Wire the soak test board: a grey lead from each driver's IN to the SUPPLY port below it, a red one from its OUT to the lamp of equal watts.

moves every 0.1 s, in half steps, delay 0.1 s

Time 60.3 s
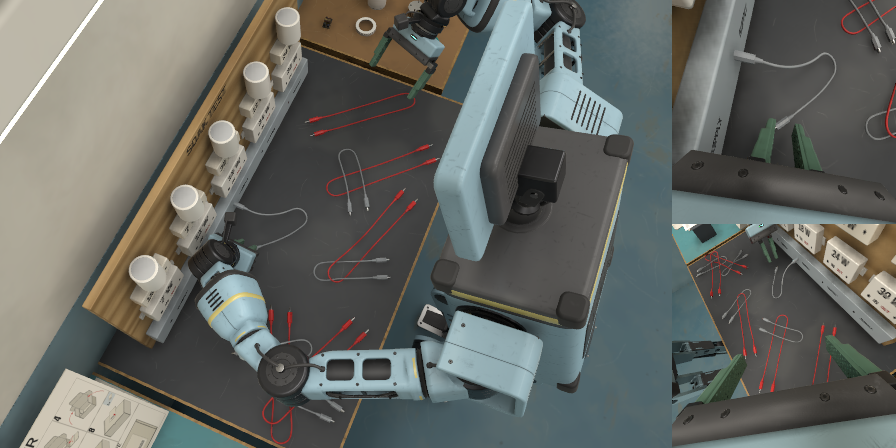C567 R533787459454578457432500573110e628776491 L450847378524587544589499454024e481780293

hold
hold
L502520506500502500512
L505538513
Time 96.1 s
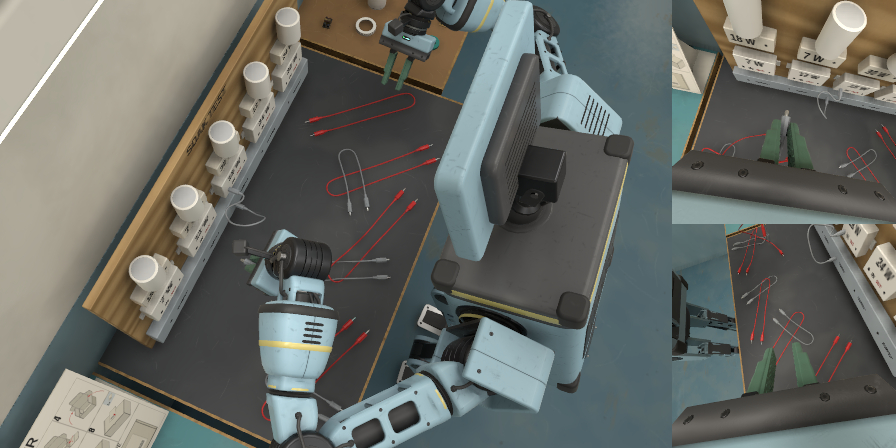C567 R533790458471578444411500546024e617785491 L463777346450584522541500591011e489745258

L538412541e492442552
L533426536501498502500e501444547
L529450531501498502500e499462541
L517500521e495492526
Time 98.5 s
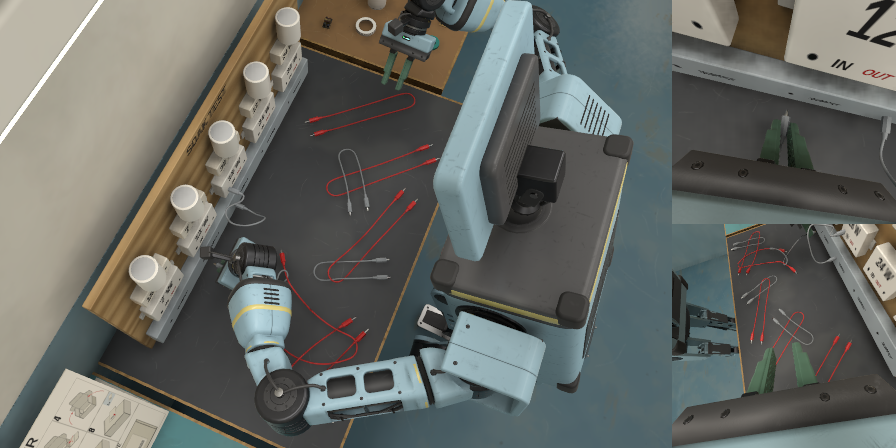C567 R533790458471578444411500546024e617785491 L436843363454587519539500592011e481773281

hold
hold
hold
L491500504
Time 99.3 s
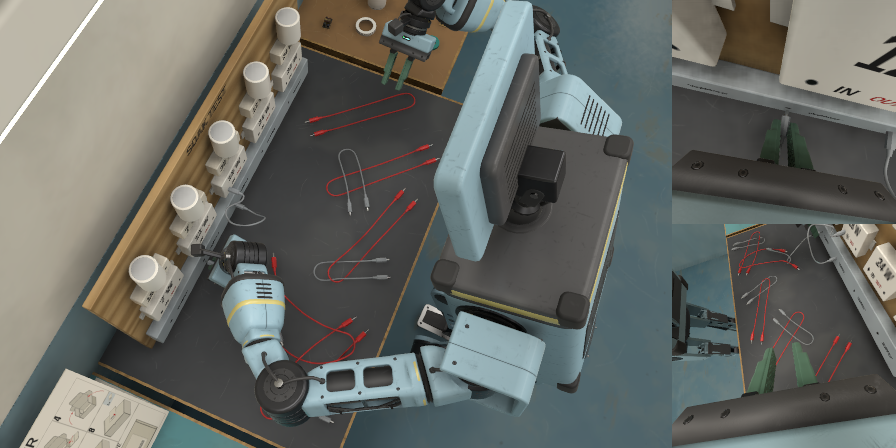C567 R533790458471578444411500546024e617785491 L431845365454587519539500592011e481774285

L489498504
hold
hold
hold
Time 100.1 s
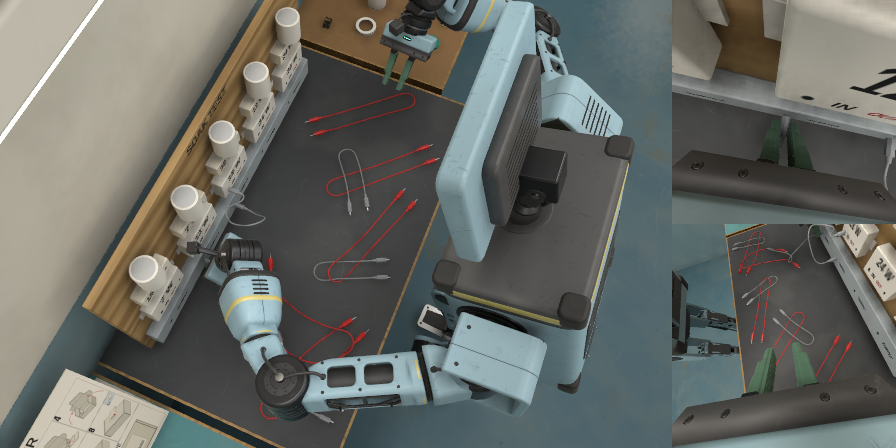C567 R534790457471578444411500546024e617785491 L428845366454587519539501592011e480774287

L494498502503500503500
L502500499503500501500
L504500499
hold
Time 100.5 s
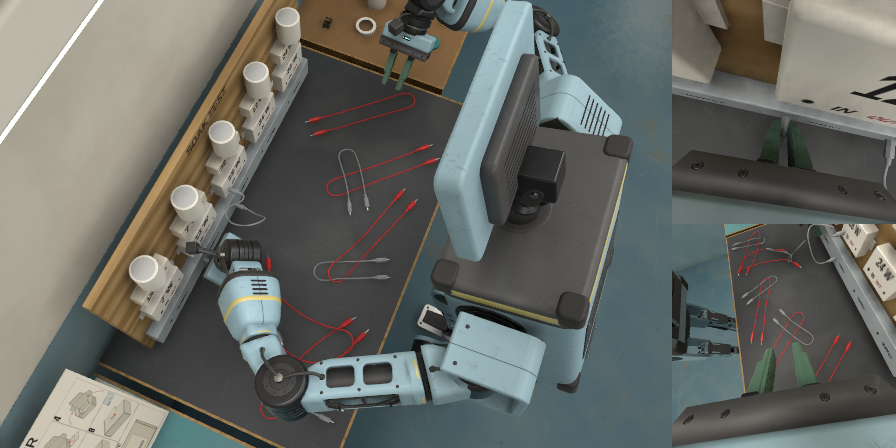C567 R533790458471578444411500546024e617785491 L428845366454587519539500592011e480774287

hold
L504500499499500498513
hold
hold
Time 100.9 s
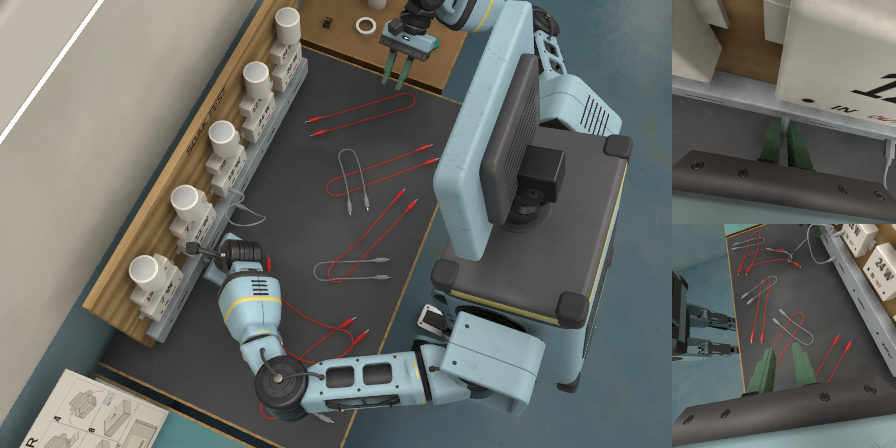C567 R533790458471578444411500546024e617785491 L428845366454586520539500592011e481774286

hold
L504492499
L513482495
L527468487500504500500
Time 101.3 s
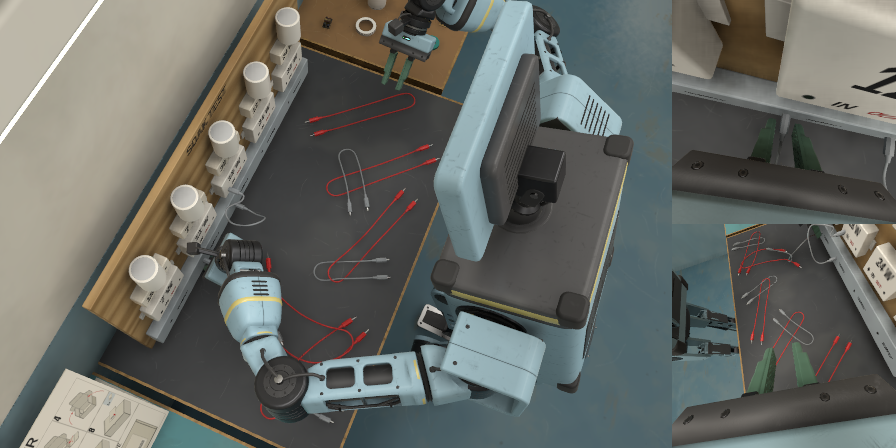C567 R533790458471578444411500546024e617785491 L429844366454587519539500592024e481774286

L544456481500508500500
L548454479501518502500e506470448
L544470481498536501500
L534484482498552501500
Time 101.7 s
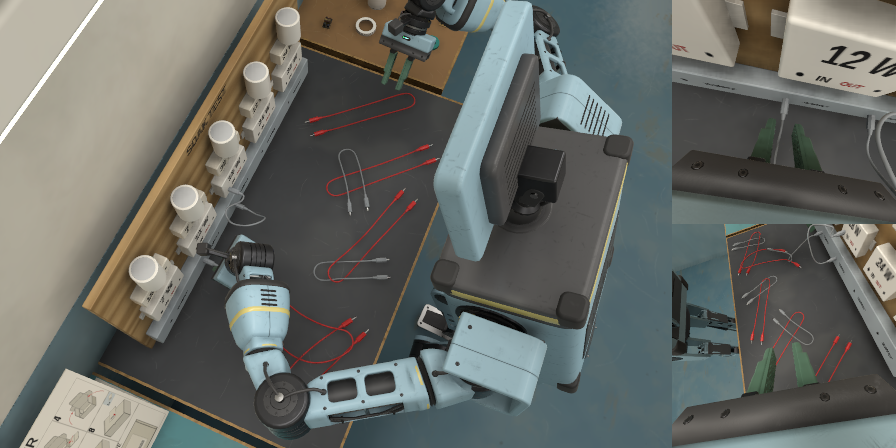C567 R533790458471578444411500546024e617785491 L437836363455586523545500589024e481769277

L527494485500562500500
L522498485500566500500
L523502487500566500500e512490465
L523504487500566500500e511492472
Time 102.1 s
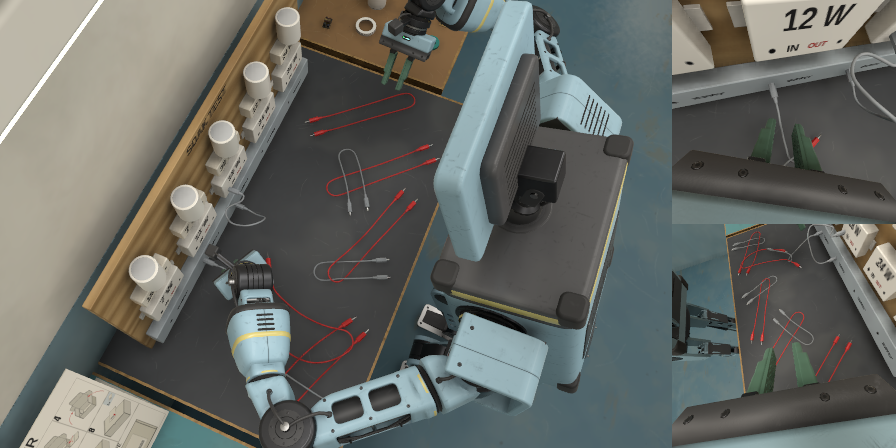C567 R533790458471578444411500546024e617785491 L444834359469587539579500561024e484767266

L522506485500566500500e509500479
L522510481499564503500
L525510482499566503500
L525510482498568501500
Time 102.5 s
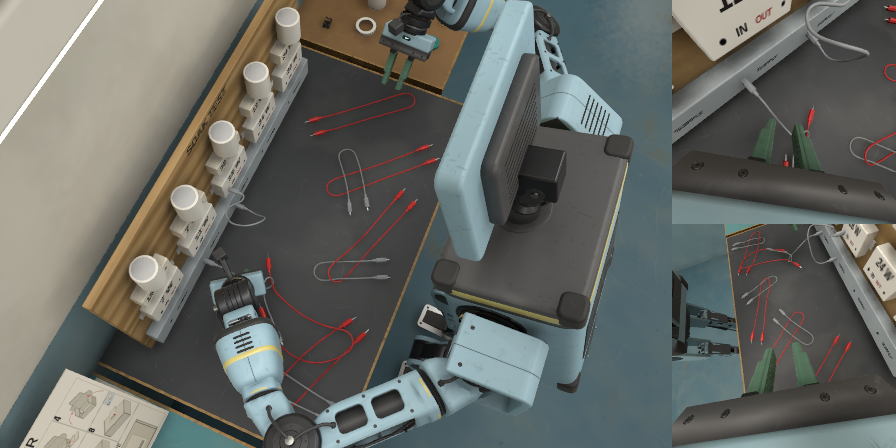C567 R533790458471578444411500546024e617785491 L449835356492587549599500517024e486766261

L524512480500568500500
L524512480500568500500
L524512478499568503500e493510520
L525510477499568503500e490506523
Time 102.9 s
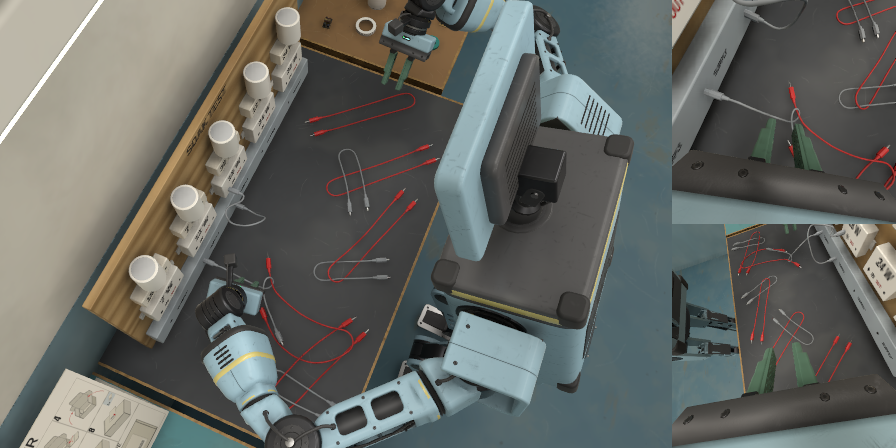C567 R533790458471578444411500546024e617785490 L455837351517587547594500466024e486771262

L523510476500566500500e491506527
L523512476500566500500e491508531
L522512474499568503500e491506531
L521514472498568501500e490506534
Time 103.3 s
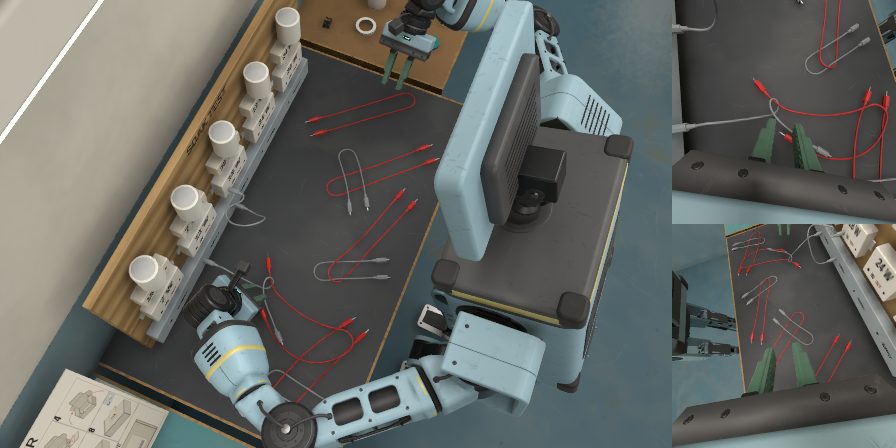C567 R533789458471578444411500546024e617785491 L460839346538586533566500425024e485772268

L520512473498566501500e491502531
L520512473499566503500e492500529
L520512473501568502500e494502528
L515510473500568500500e494500528
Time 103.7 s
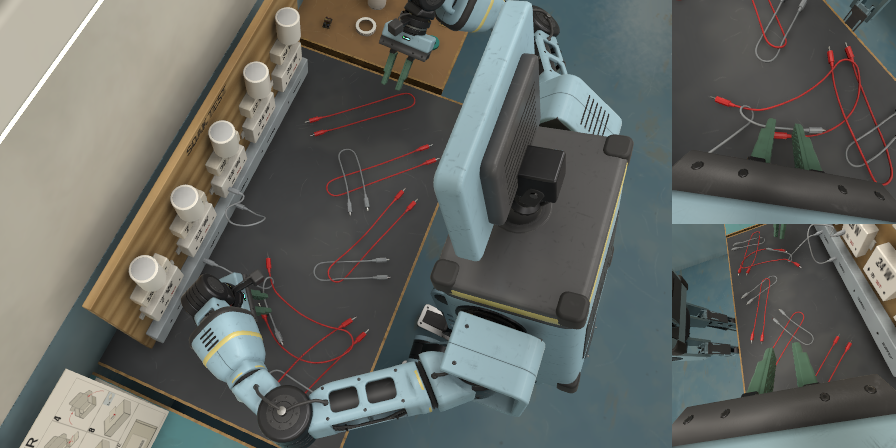C567 R533790458471578444411500546024e617785491 L464842340549587510520500402024e483773275

L515512473498566501500e495500526
L513512473498566501500e495498521
L511510472498566501500
L510512475500566500500
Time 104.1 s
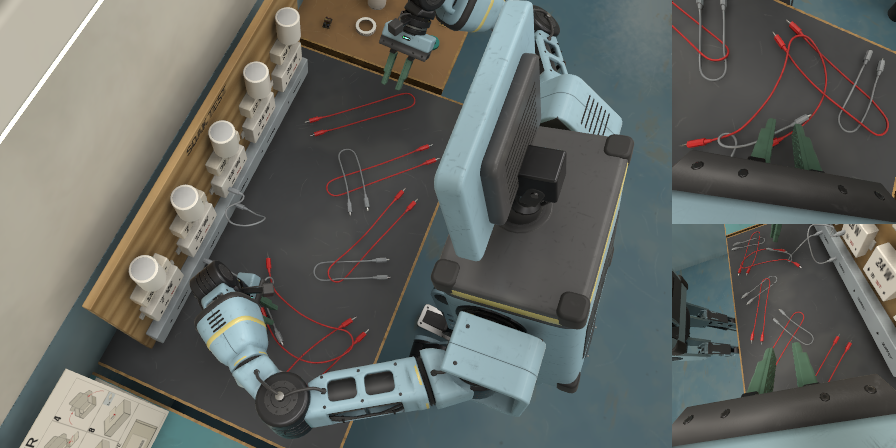C567 R533790458471578444411500546024e617785490 L467844334548587485470500405024e481773280

L507510478501564502500
L505510481499552503500
L503506486498538501500
L503504492499522498500
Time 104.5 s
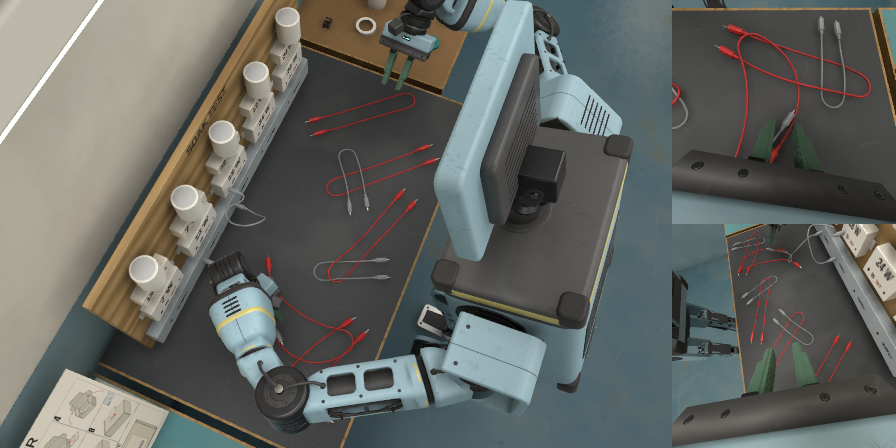C567 R533790458471578444411500546024e617785491 L469846329536587465430500428024e481773282

L501500497500508500500
L500500500500502500500e498492501
hold
hold
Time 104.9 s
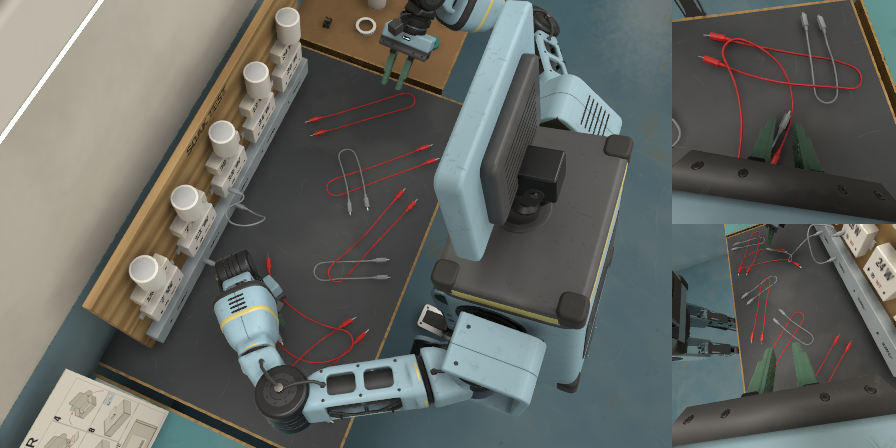C567 R533790458471578444411500546024e617785491 L469847327532587462423500436024e481772282

hold
L502518495500502500500
L505536490
L505544490500502500500
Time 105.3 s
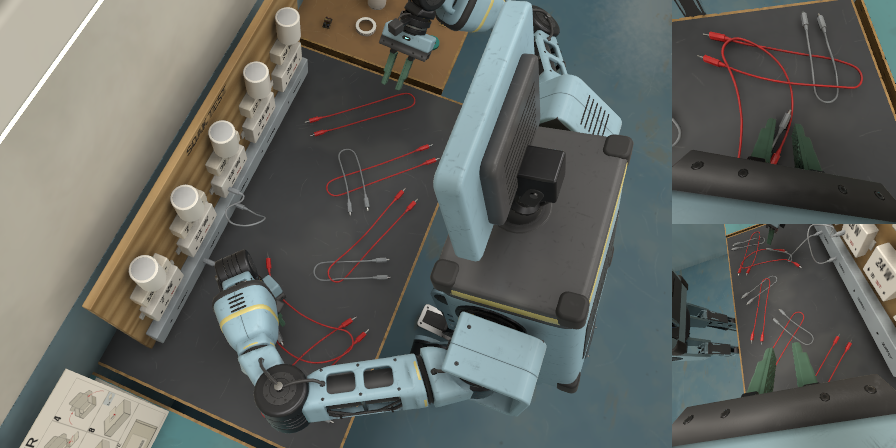C567 R533790458471578444411500546024e617785491 L469848327532587461423500436024e481773282

L503542492501502502500
L506536493
L502528495
L501516497
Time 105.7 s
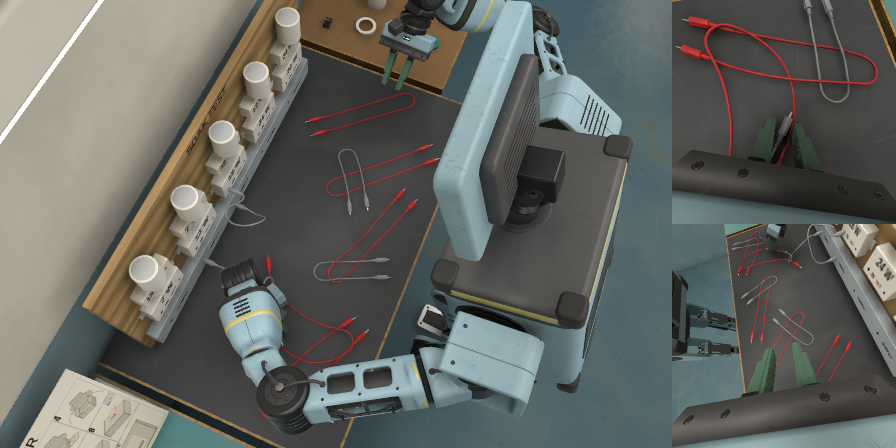C567 R533790458471578444411500546024e617785491 L471857325531587461422500437024e482777282

hold
hold
hold
hold
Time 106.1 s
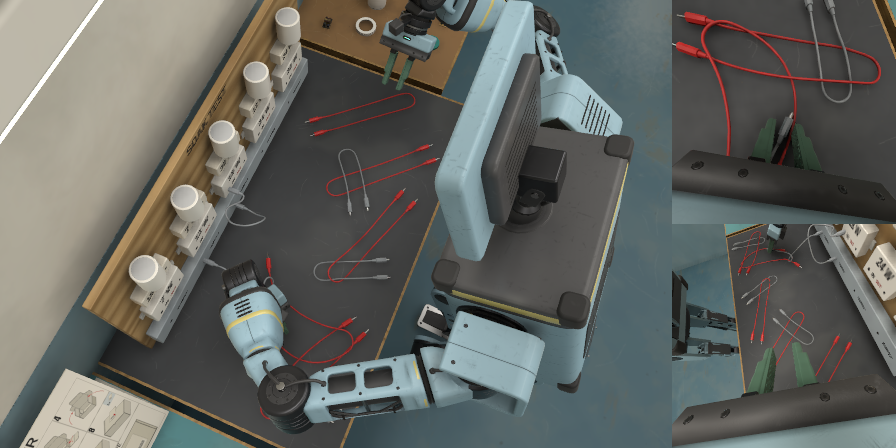C567 R534790458471578444411500546024e617785491 L471858325531587461422499437024e482778282

L501506497502500499476
L501502497
hold
hold
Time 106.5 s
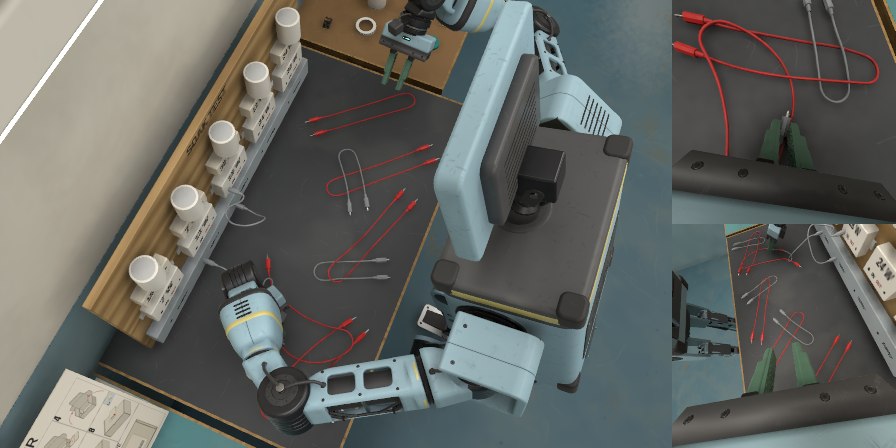C567 R533790457471578444411500546024e616785491 L470858325531587461422499437011e482777282

hold
L505488502
L503468503499498498500
L501444502500488500500e498468488
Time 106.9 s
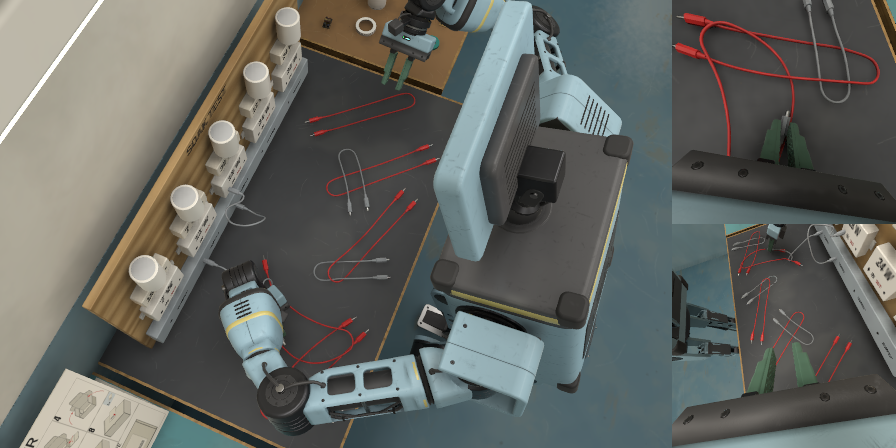C567 R533790458471578444411500546024e617785491 L471857325531587461422500437011e482777281

L501428504500476500500e498462479
L504424509499460498500e499468477
L503430514501446497500e501476476
L498432518501438497500e504476473
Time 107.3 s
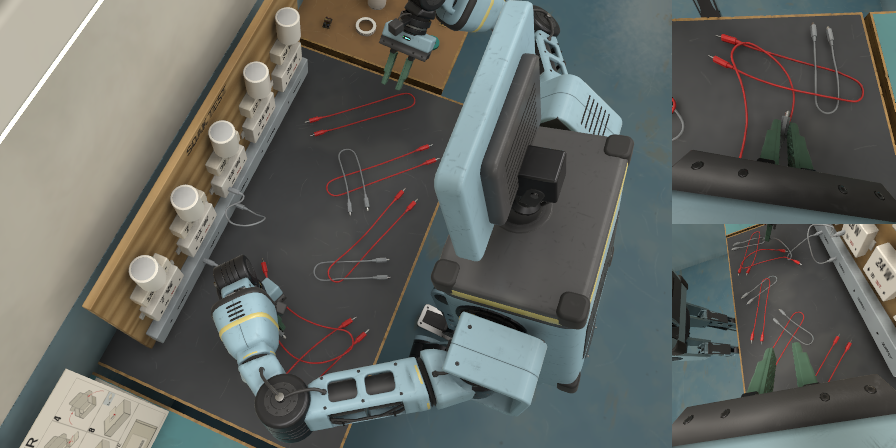C567 R533790458471578444411500546024e617785491 L471843326537587467435500424011e481770277

L495436519499436498500e505478474
L493450522499434498500e505484474
L488458524502434499500e507488474
L490476525502436499500e509494473
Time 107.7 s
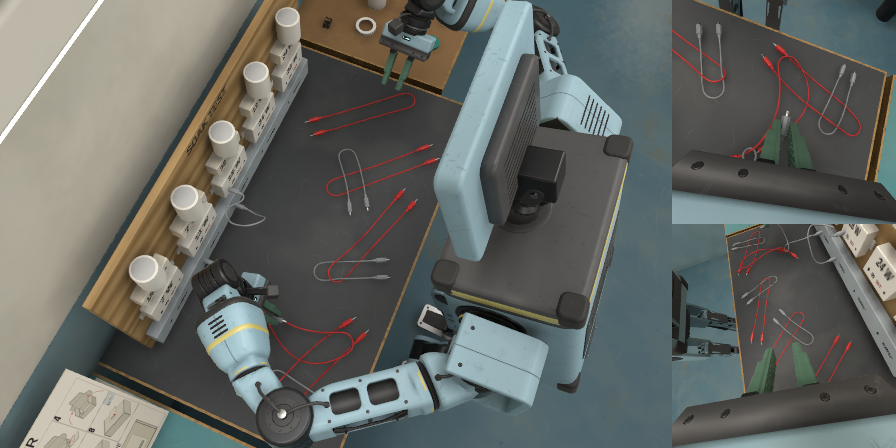C567 R533790458471578444411500546024e617785491 L470829330548587489478500403011e482766272

L490488525500436500500
L489496526499434498500
L481494529502434499500
L476496531502434499500
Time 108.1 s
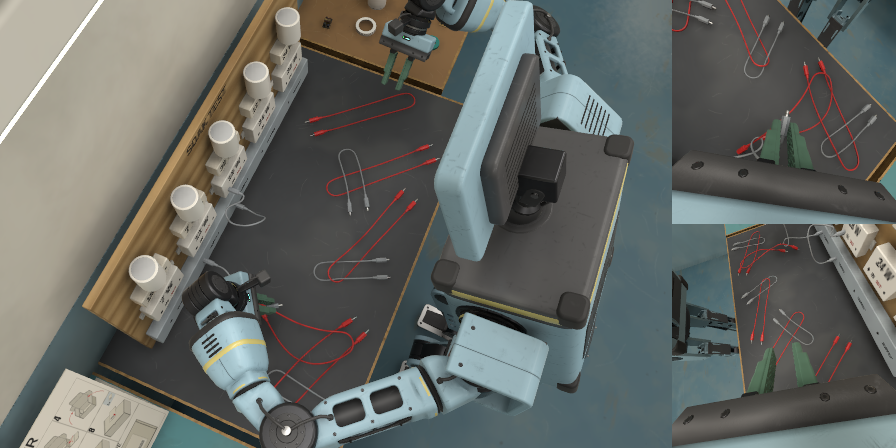C567 R533790458471578444411500546024e617785490 L468826336548587513527499404011e484765266

L474496532502436499500e507494480
L471496531502436499500e506490483
L469494531500434500500
L469496529500434500500
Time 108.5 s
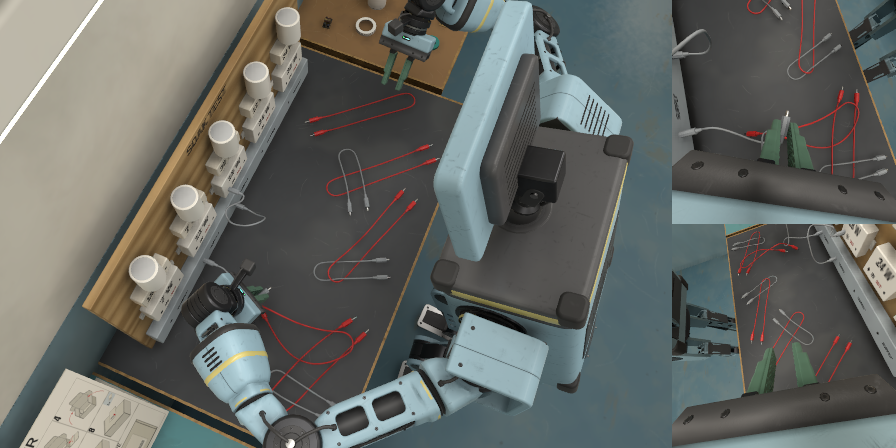C567 R533790458471578444411500546024e617785491 L462825343536587535569500428011e486765261

L468496528502434499500
L468496528502436499500
L468496528500436500500e500484496
L468494528500434500500e498480501
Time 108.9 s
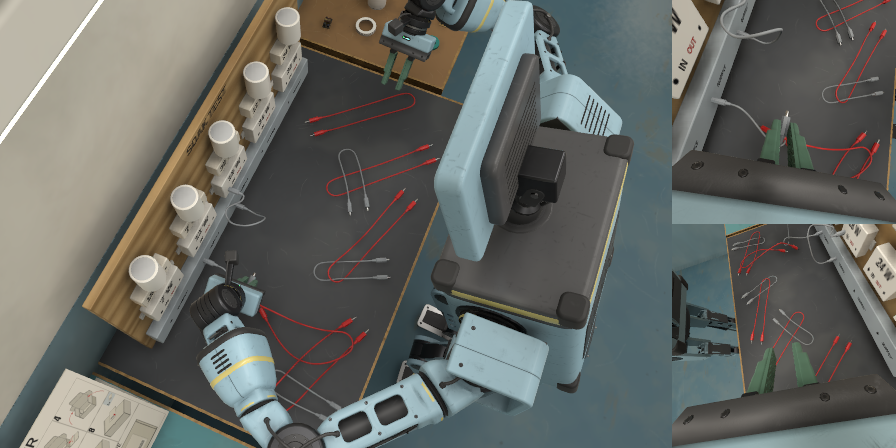C567 R533790458471578444411500546024e617785491 L455824349515587548595500470011e487764258

L467494526502434499500e498484505
L466494524501434497500e494484513
L468498523501434497500e491484521
L468498523500434500500
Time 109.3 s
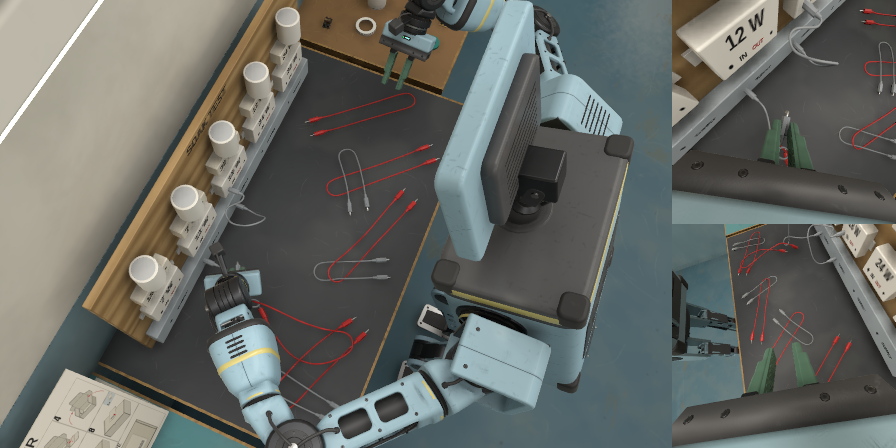C567 R533789458471578444411500546024e617785491 L448823355491587549598500519011e487760260

L470494522500434500500
L469496521501434497500
L467498519501434497500
L467498519499436498500e483492556
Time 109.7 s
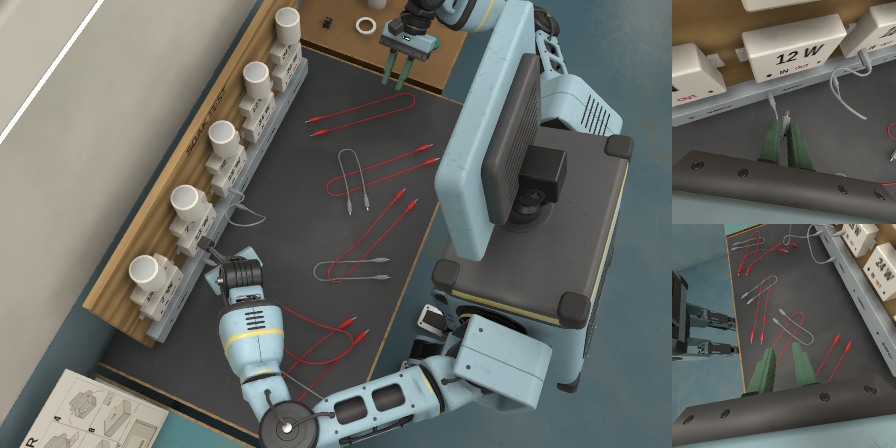C567 R533790458471578444411500546024e617785490 L441822360468587539577500564011e484758267

L469498519500442500500e485492560
L475496514500456500500
L484498508500470500500
L493500503500486500500
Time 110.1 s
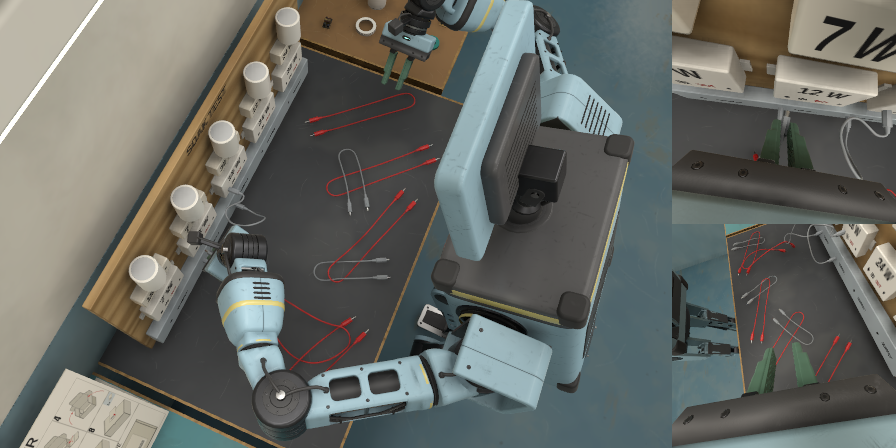C567 R533790458471578444411500546024e617785490 L434822364455587522545500589011e481757279

hold
L500500500
hold
hold
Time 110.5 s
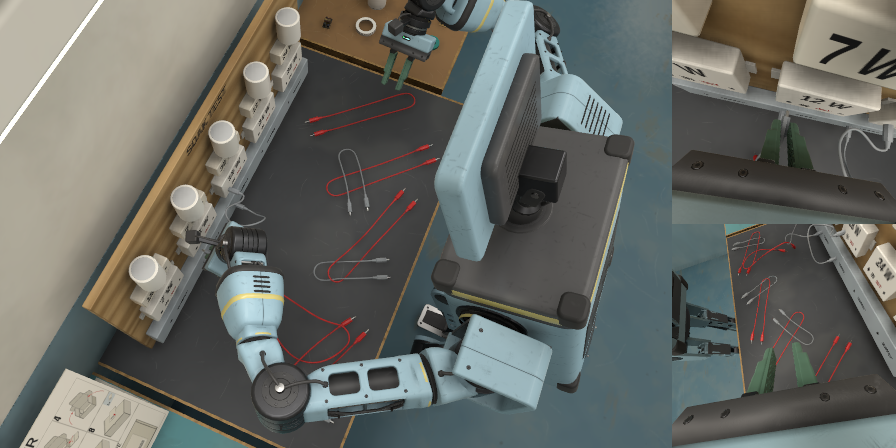C567 R533790458471578444411500546024e617785490 L433822364454587519539500592011e480757281

L494500502
L486500508
L482500509
L483502507
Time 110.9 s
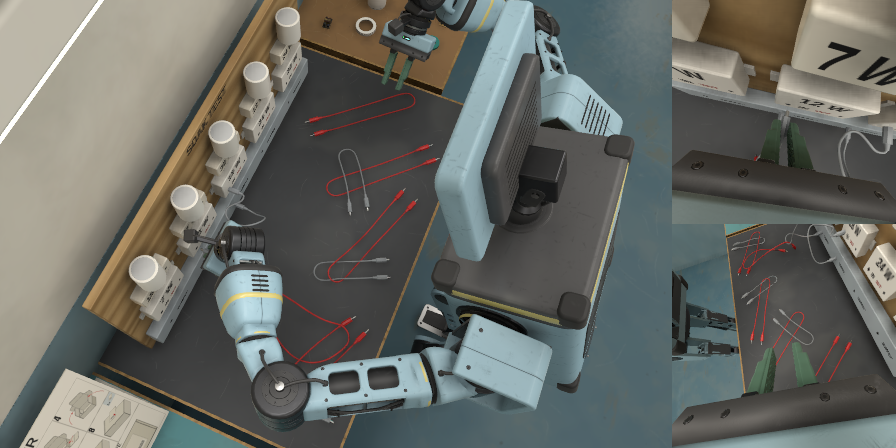C567 R533790458471578444411500546024e617785490 L432822365454587519539500592011e480758282

L487500505
L490498506
hold
hold
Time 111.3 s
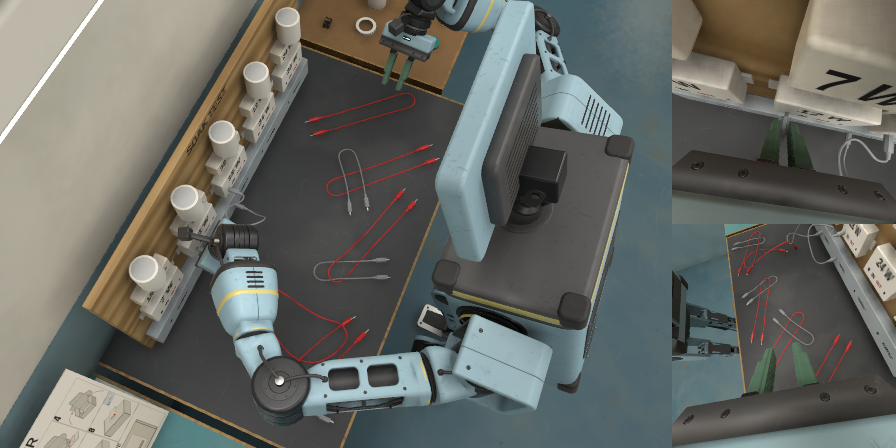C567 R534790457471578444411500546024e617785490 L429822366455587519539500592011e480758284

hold
L484498508504500505500
L476496511505500507500
L476496511
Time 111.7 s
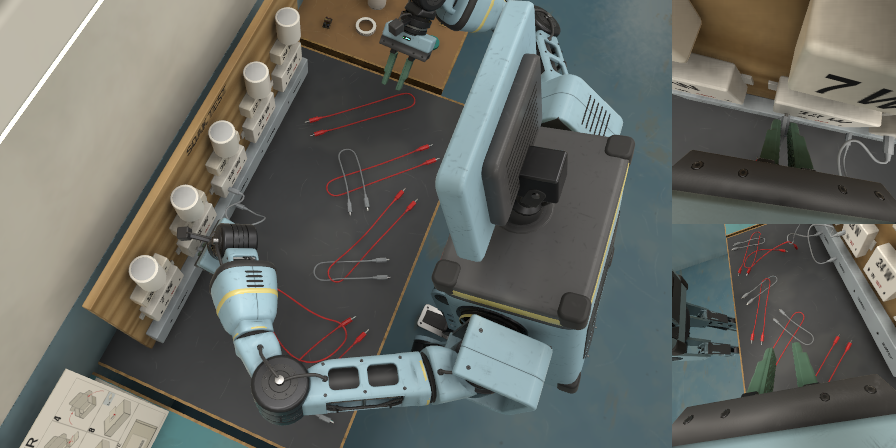C567 R534789457471578444411500546024e617785490 L429822366455587519539500592011e480758284

L484496508
L494498502501500504500
L502498499501502502500
L504498500
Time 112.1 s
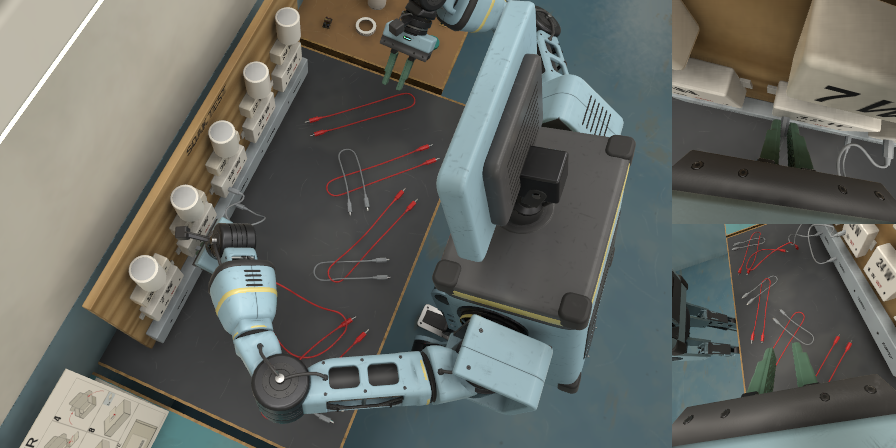C567 R534790457471578444411500546024e617785490 L428822366454587519539500592011e480759285

L504498500500500500500
hold
hold
L504498500502500499513
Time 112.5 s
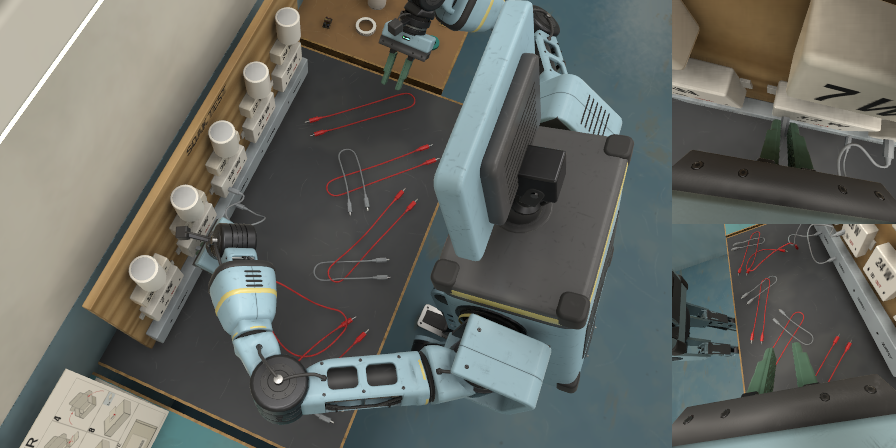C567 R533790458471578444411500546024e617785490 L428822366454586519539500592011e480759284

hold
hold
hold
R499502498 L500498500
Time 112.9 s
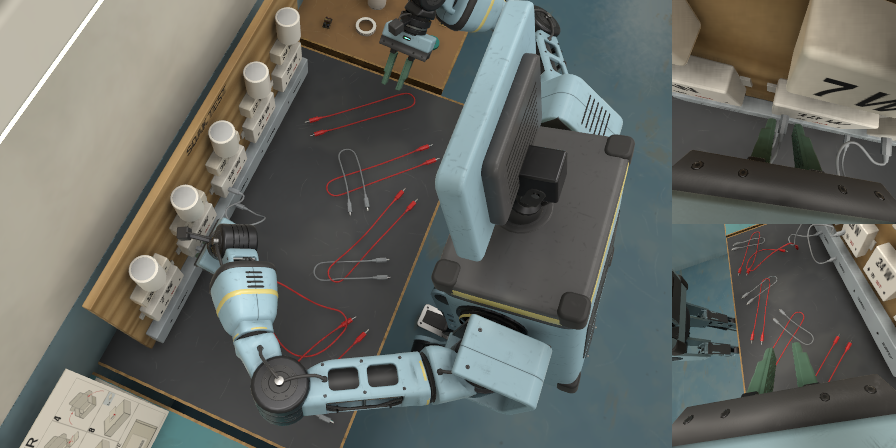C567 R533790458471578444411500546024e617785490 L429822366454586520539499592024e480759284

R496512491502498499500 L507488497
R490524480502494499500 L520476490e502480484
R481544462504486499500 L538460481498504501500e505470470
R475562447504482499500 L553452471498510501500e511468451
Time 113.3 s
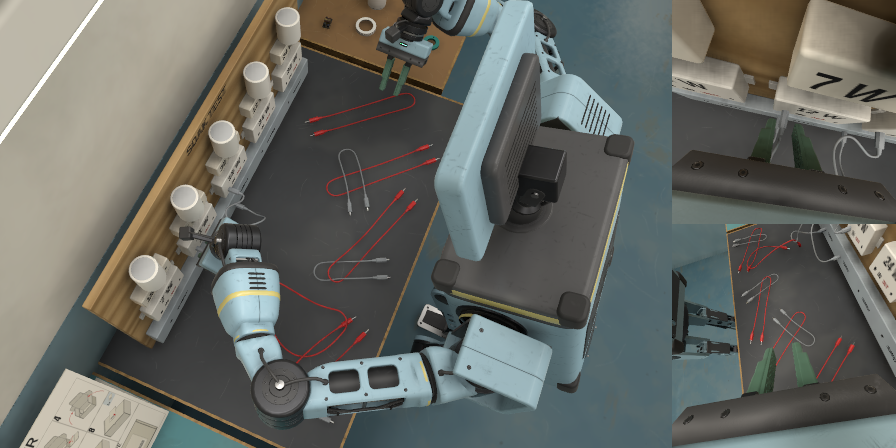C567 R532794455473578444410500543024e615787490 L432818365454586520539500592024e480757282

R472572438506480498500 L557452459501524502500
R471576436506478498500 L557458448501540504500
R468576435506476500500 L555464442504554505500
R469576437506478500500 L553468438504562505500
